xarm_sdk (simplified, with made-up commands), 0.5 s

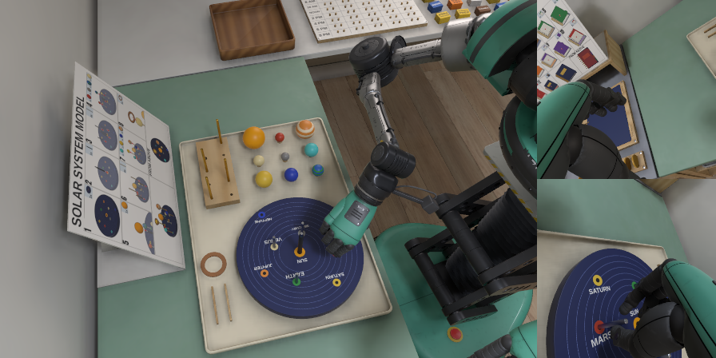R 465 -50 74, 16 -11 -98, 80 60 6, 6, tips 15 32 124, 15 61 125, 7 44 74, -10 41 66, -21 39 59. L 404 252 320, 0 -1 -100, -100 -1 0, 96, tips 15 12 123, 21 -106 124, 4 -106 125, -12 -107 122, -28 -104 102. Base. Camera 717 257 911, -17 -52 -84, -94 34 -2
right.set_servo_cartesian([465.2, -50.2, 74.3, 176.3, 10.9, 126.0])
right.set_gripper_position(52)
right.move_thumb(15.0, 31.9, 124.2)
right.move_index(15.4, 61.5, 125.3)
right.move_middle(6.6, 44.1, 74.3)
right.move_ring(-9.8, 40.5, 66.0)
right.move_little(-21.1, 39.2, 59.3)
left.set_servo_cartesian([403.7, 251.7, 320.0, -179.9, -0.3, -89.4])
left.set_gripper_position(850)
left.move_thumb(15.1, 12.0, 123.1)
left.move_index(21.1, -105.7, 124.2)
left.move_middle(4.0, -106.2, 125.3)
left.move_ring(-12.5, -106.9, 121.5)
left.move_little(-28.1, -104.4, 102.2)
base.move(0.0, 0.0, 0.0)

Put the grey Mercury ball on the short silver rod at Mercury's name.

right.set_servo_cartesian([465.3, -50.1, 97.3, 176.2, 10.9, 126.0])
right.move_thumb(14.9, 32.1, 124.2)
right.move_index(15.6, 62.3, 126.1)
right.move_middle(6.6, 44.0, 74.4)
right.move_ring(-9.9, 40.5, 66.1)
right.move_little(-21.6, 39.3, 58.5)
left.set_servo_cartesian([403.9, 251.6, 320.0, -179.9, -0.3, -89.4])
